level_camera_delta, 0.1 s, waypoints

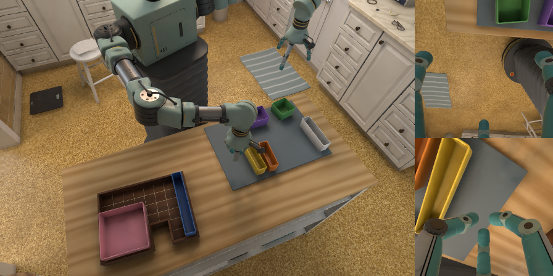R 105 833 487, 0 100 0, -94 0 -35, 17, tips 0 -17 147, 14 8 146, -14 8 146. L 359 722 914, 0 100 0, -57 0 -82, 142, tips 0 82 147, 71 -41 147, -71 -41 147. Base. Camera 945, -1 83 56, 100 1 0

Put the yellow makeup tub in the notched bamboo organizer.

R548513538500499500500t500499499i499500500m500500500 L499499499500501500500 B500500500
